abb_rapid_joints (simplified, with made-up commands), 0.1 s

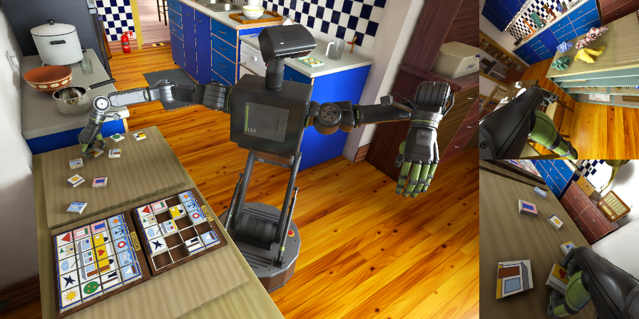R joints 122 118 -114 75 96 -60 -37, 248 -712 12, 1 0 -100, 99 -15 1, 32, tips 15 14 109, 15 80 110, 7 43 74, -10 40 66, -21 39 60. L joints 51 108 -14 115 106 -83 19, 325 429 312, 0 0 -100, -100 0 0, 96, tips 15 12 123, 21 -106 124, 4 -106 125, -13 -107 122, -28 -104 102. Torso joints 328. Base. Camera 1016 185 813, -75 -23 -62, -32 95 4
T_ROB_R: MoveAbsJ [122.2,118.3,-114.1,75.2,96.0,-59.7,-36.9], v10, fine, tool0;
T_ROB_R: g_MoveTo 32.0;
T_ROB_R: Set_thumb [15.3,14.3,109.2];
T_ROB_R: Set_index [15.5,79.7,109.7];
T_ROB_R: Set_middle [6.6,43.0,73.7];
T_ROB_R: Set_ring [-9.7,40.2,66.3];
T_ROB_R: Set_little [-21.3,38.7,59.8];
T_ROB_L: MoveAbsJ [50.9,108.3,-14.3,114.5,106.4,-83.0,19.1], v10, fine, tool0;
T_ROB_L: g_MoveTo 96.0;
T_ROB_L: Set_thumb [15.0,12.0,123.1];
T_ROB_L: Set_index [21.1,-105.7,124.2];
T_ROB_L: Set_middle [4.0,-106.2,125.3];
T_ROB_L: Set_ring [-12.6,-106.9,121.5];
T_ROB_L: Set_little [-28.2,-104.4,102.2];
Set_torso [328.1];
Set_base [0.0,0.0,0.0];

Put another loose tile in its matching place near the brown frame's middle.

T_ROB_R: MoveAbsJ [122.1,118.3,-114.0,75.3,96.0,-59.7,-36.9], v10, fine, tool0;
T_ROB_R: g_MoveTo 26.0;
T_ROB_R: Set_thumb [16.3,18.3,106.2];
T_ROB_R: Set_index [16.5,74.7,107.7];
T_ROB_R: Set_middle [6.6,43.0,73.8];
T_ROB_R: Set_little [-21.1,38.7,60.0];
Set_base [-0.1,-0.1,0.0];
